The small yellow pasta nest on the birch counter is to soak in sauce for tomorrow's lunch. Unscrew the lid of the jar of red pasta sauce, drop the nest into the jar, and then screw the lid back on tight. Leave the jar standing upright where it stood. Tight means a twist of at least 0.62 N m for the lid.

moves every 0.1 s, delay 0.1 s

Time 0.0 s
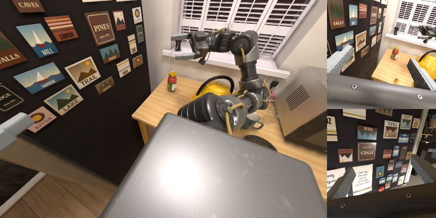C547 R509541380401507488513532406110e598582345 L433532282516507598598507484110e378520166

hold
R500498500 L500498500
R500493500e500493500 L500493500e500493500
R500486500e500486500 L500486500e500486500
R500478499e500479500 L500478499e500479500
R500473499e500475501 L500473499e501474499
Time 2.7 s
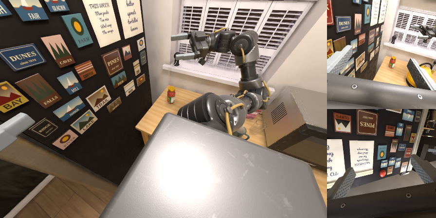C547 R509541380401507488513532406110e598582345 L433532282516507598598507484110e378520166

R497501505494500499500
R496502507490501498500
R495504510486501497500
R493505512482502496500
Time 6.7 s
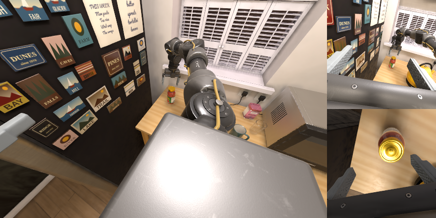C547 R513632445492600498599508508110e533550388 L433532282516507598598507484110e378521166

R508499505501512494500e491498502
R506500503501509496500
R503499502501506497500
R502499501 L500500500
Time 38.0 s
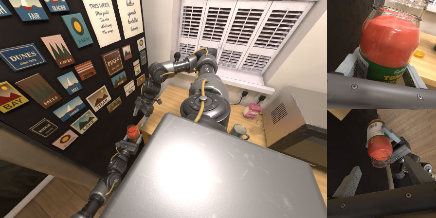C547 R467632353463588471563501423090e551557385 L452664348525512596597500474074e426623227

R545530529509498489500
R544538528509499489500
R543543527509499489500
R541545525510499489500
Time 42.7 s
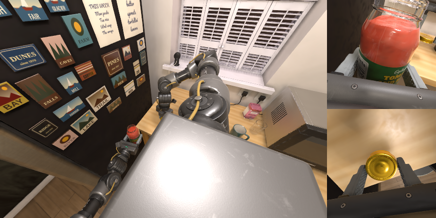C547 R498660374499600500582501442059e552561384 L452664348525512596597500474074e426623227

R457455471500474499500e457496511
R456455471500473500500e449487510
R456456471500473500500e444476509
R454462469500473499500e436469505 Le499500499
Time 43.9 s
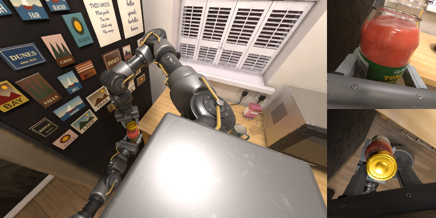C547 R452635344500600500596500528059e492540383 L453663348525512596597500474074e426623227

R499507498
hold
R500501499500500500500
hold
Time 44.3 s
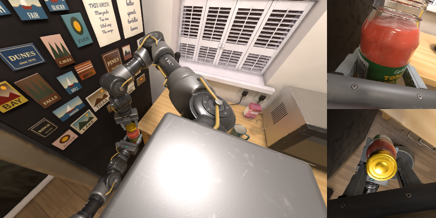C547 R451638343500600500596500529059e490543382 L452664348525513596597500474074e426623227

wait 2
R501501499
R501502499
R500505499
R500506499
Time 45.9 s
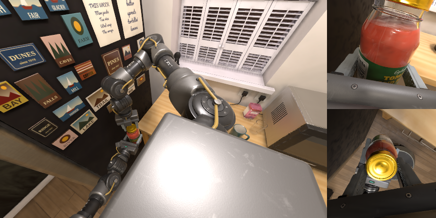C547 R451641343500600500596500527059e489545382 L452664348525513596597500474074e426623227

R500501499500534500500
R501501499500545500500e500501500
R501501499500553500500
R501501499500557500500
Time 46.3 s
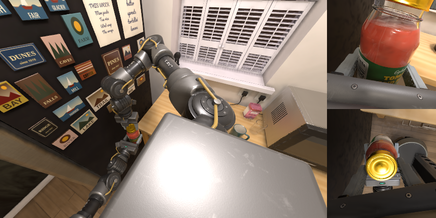C547 R451641343500600500599500485059e489546382 L452664348526513596597500474074e426623227

R500501499500558500500
R500501499500558500500e499500500
R500501499500558500500
R501500499500558500500
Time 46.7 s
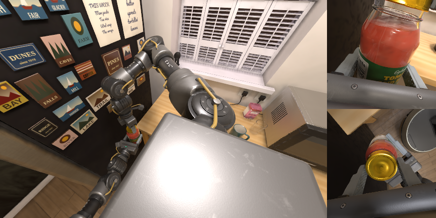C547 R451641343500600500561500421059e489547382 L452664348526513596597500474074e426623227

R501501499500559500500
R501501499500558500500
R500501499499558500500e501503500
R500501499499559500500
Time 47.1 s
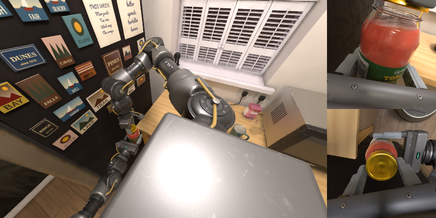C547 R451642343500600500487500401059e490548382 L452664348526513596597500474074e426623227

R500500499499559500500
R500500499500559500500e500502500
R501501499500559500500
R501501499500558500500
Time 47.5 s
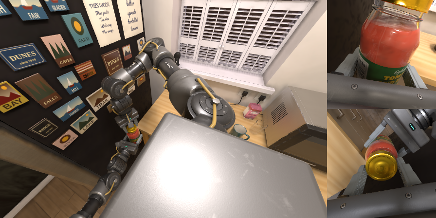C547 R451641343500600500420500439059e490548382 L452664348525513596597500474074e426623227

R500501499499558500500e501502500
R500501499499559500500
R500500499500558500500e499498500
R500500498500554500500e497492499
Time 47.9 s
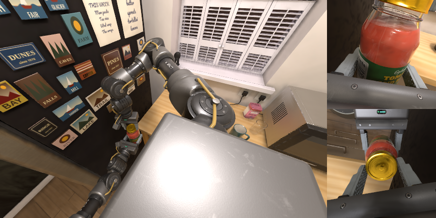C547 R451641343500600500401500513059e490548382 L452663348525513596597500474074e426623227

R500501499500549500500
R501501499499542500500
R501501499500536500500e500499500
R501500499500531500500
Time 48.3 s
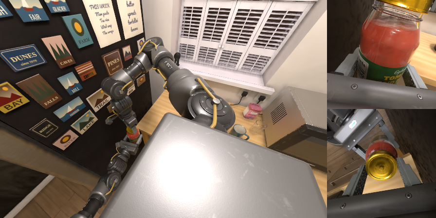C547 R451642343500600500435500576059e489548382 L453664348526513596597500474074e426623227

R500500499500526500500
R500500499500522501500
R500501499500517501500
R500501499500512500500
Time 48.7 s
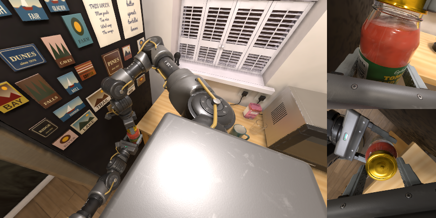C547 R451642343500600500460500592059e489547382 L453664348528513595596500472074e426622227

hold
hold
hold
L499497500501496500526
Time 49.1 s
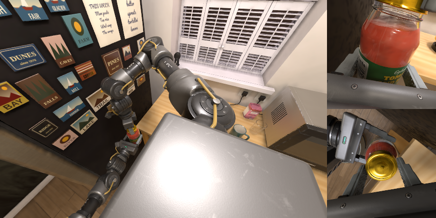C547 R451642343500600500465500594059e489547382 L453664348529513595596500471074e426622227

hold
hold
hold
hold
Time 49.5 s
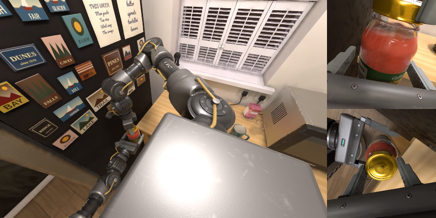C547 R451643343500600500468500595059e489548382 L452663348526512596596500474100e426623227

hold
R502496501500500501500 L500501496
R505496506500503500500 L498500491
R510495515500507500500 L496498483
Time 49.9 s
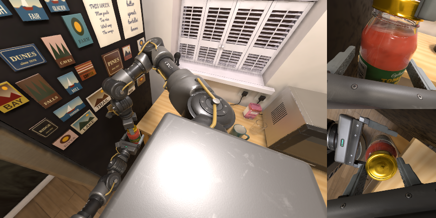C547 R452643343500600500468500595059e489548382 L452663348525512596597500475100e426623227

R516495524500511500500 L493497473
R522494534500515500500 L491495464
R528492543500519500500 L489494455
R532491548501522500500 L488493454
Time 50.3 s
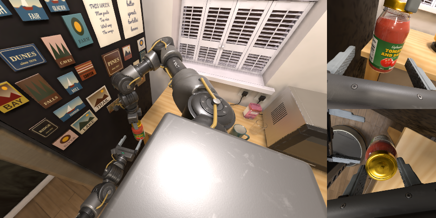C547 R458642354500600499484501599059e501548386 L450662337525512596597500475100e419624218

R533492550501523500500e556498506 L489495457
R534493551501523500500e553500503 L492495466e486500478
R533493552500523500500e551502500 L494497476e487497480
R533494551500523500500e546503498 L497497487
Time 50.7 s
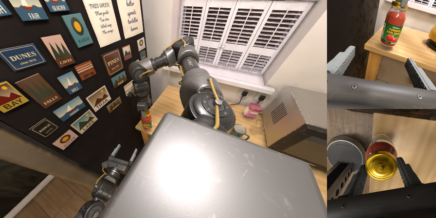C547 R472640377500600500519500598059e527549389 L445660321525512596597500475100e408624201

R533495551501524500500e540504496
R534494552501524500500e535504495
R533495551501523500500e529505495
R533495551501523500500e523504495
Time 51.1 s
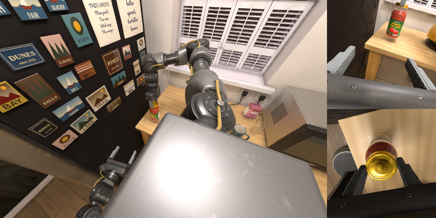C547 R485638397500600500549501587059e541550387 L445660320525512596597500475100e407624199

R533497550501523500500e517503496
R533497551501524500500
R532497551501523500500
R532497551501523499500
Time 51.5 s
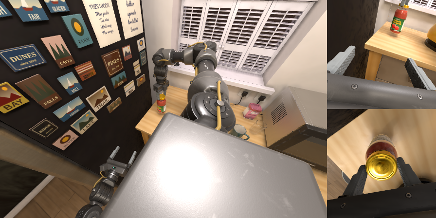C547 R498639417500600500574501568059e547552386 L445660320525512596597500475100e407624200

R532497551501523499500
R530498550501523500500
R529500547501521500500
R524503540501518500500
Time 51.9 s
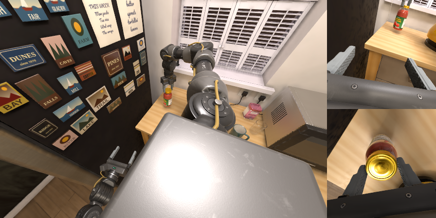C547 R510639436499600499590501543059e541553387 L445660320525512596597500475100e407624200

R520507532501515499500
R512510521501510499500e470510504
R506510511501505499500e479509502
R501508504e490505501
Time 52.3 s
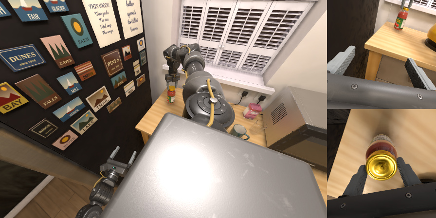C547 R517644446500600500596500528059e530557388 L445660319525512596597500475100e407624199

R500504500e496504500
R500501498e498503500
Re499501500
Re500498501
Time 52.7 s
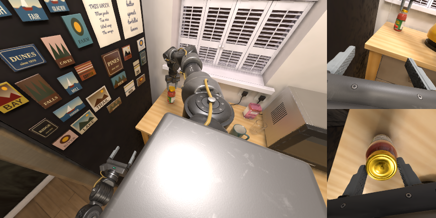C547 R516646447500600501596500528059e529558389 L445660320525512596597500475100e407624200

R500498499 L500500499
hold
hold
R500497499
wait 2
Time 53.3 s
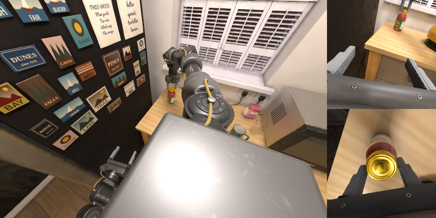C547 R516646447500600500596500528059e529558388 L445661319525512596597500475100e407624200

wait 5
R500496499500500500526
R500499499
hold
hold
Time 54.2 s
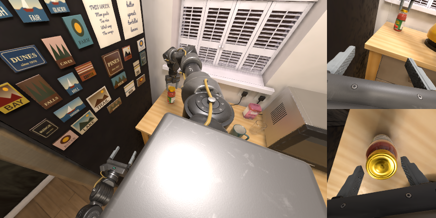C547 R516646447500600500596500528085e528558389 L445660320525512596597500475100e407624200

hold
R500498500
R500495500
R501489498501500501500
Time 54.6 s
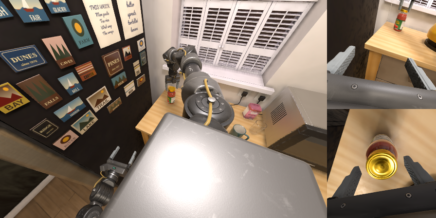C547 R516646447500600500596500528085e529558389 L445661320525512596597500475100e407624200

R503483496502500502500
R507476491504500504500
R512471487507500507500
R518468482511500511500
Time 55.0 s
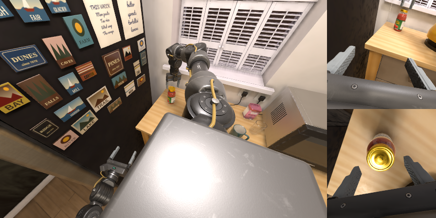C547 R518639445497600504596502528085e538554388 L445661320525512596597500475100e408624200

R521469477514500514500
R522473475515500514500
R519478477514500513500e569516456
R515483483511500510500e550509463
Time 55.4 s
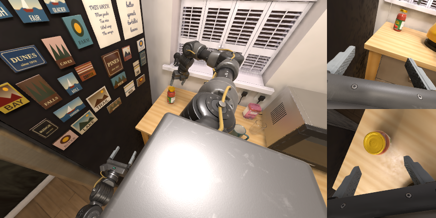C547 R525627437480595522595513530085e571558376 L445660320525512596597500474100e407624200

R510488488507500507500e532504474
R504494494504500504500e516504486
R501498498
hold
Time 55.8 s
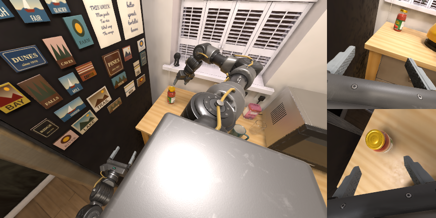C547 R530623433472591531593518531085e587561364 L445660320525512596597500475100e407624200

hold
hold
hold
hold
hold
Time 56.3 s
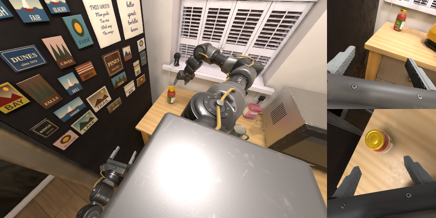C547 R530623433472591531593518531085e587561364 L445660320525512596597500475100e407624200

hold
hold
hold
hold
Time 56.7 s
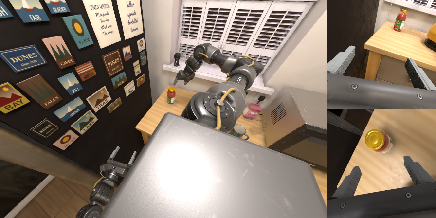C547 R530623433472591531593519531085e587561364 L445660320525512596597500475100e407624200

hold
hold
hold
hold
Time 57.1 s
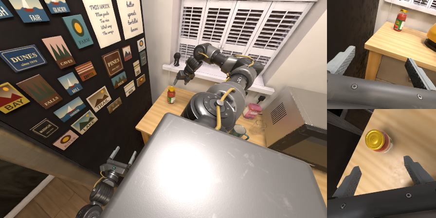C547 R530623433472591531593519531085e587561364 L445660320525512596597500475100e407624200

done
